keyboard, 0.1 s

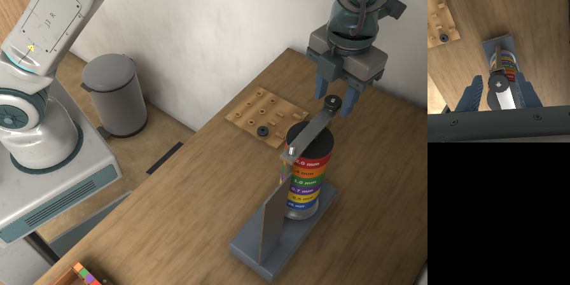R 177 508 474, 0 100 -1, 63 -1 -78, 46. Base. Camera 822, -4 79 61, 100 5 0

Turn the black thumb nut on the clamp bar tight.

> q11
